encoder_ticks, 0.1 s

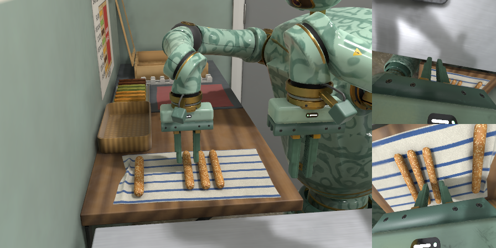R joints 120 -4 -94 72 -112 107 -32, 537 82 40, 0 1 -100, 96 -29 -1, 27. L joints 129 74 -85 121 161 -139 -4, 434 344 122, 0 0 -100, 95 -30 0, 12. Torso joints 154. Base. Camera 810 809 448, -32 -86 -39, -93 36 -2
3409,2002,974,2862,779,3268,1681,27,3514,2887,1081,3422,3883,469,1998,12,154,0,0,2048

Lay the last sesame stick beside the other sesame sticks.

3436,2081,985,2970,791,3282,1607,27,3513,2886,1081,3422,3882,469,1998,12,155,0,0,2048
